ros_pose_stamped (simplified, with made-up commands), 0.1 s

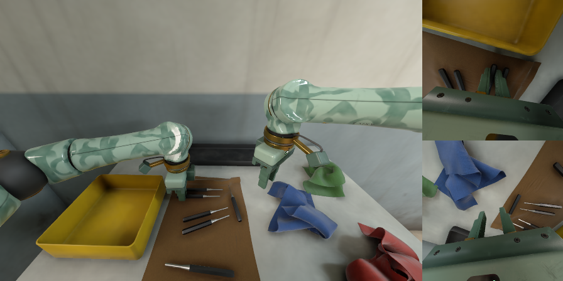R 496 -152 952, 0 0 -100, -65 76 0, 31. L 520 92 859, -1 0 -100, 100 0 -1, 12. Base. Head 0 32. Camera 226 0 1244, 85 0 -52, 0 -100 0
right_pose: {position: {x: 0.4958, y: -0.1519, z: 0.9525}, orientation: {x: -0.344, y: 0.939, z: -0.001, w: 0.001}}
right_gripper: {position: 0.0308}
left_pose: {position: {x: 0.5204, y: 0.0916, z: 0.8588}, orientation: {x: -0.707, y: -0.707, z: 0.003, w: 0.002}}
left_gripper: {position: 0.0125}
base: {forward: 0.0000, left: 0.0000, turn_left: 0.000}
head: {pan: 0.000, tilt: 0.551}

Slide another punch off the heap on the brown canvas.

right_pose: {position: {x: 0.4957, y: -0.1519, z: 0.9525}, orientation: {x: -0.344, y: 0.939, z: -0.001, w: 0.001}}
left_pose: {position: {x: 0.5199, y: 0.0917, z: 0.8582}, orientation: {x: -0.707, y: -0.707, z: 0.003, w: 0.002}}
left_gripper: {position: 0.0275}
base: {forward: 0.0000, left: 0.0001, turn_left: 0.000}
head: {pan: -0.002, tilt: 0.551}
